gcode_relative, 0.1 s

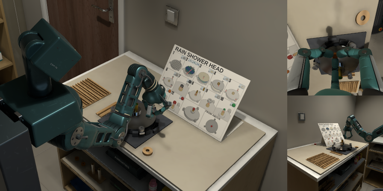R 577 71 113, 0 0 -100, -80 60 0, 11, tips 0 -14 136, 12 7 136, -12 7 136. Base. Camera -362 -732 1171, 58 54 -61, 69 -72 3

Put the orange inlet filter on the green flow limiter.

G91 G1 X-0.8 Y22.4 Z6.9 A-0.1 B-0.1 C4.2 S0.0
